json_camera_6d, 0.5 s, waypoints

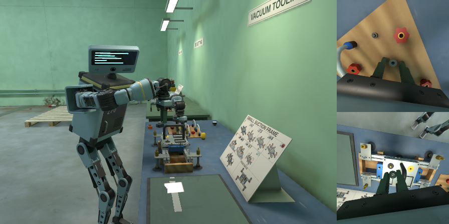R -26 49 1223, 0 98 20, -44 -18 88, 20. L 92 151 1736, 1 98 19, -77 -12 63, 36. Base. Camera 529, -1 -98 -20
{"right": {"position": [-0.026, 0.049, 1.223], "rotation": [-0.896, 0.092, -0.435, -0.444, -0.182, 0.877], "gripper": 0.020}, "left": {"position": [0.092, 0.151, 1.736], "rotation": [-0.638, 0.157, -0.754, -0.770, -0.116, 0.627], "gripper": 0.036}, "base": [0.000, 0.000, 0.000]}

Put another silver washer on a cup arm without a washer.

{"right": {"position": [-0.026, 0.049, 1.223], "rotation": [-0.896, 0.092, -0.435, -0.444, -0.183, 0.877], "gripper": 0.000}, "left": {"position": [0.092, 0.151, 1.736], "rotation": [-0.641, 0.154, -0.752, -0.768, -0.114, 0.631], "gripper": 0.000}, "base": [0.000, 0.000, 0.000]}
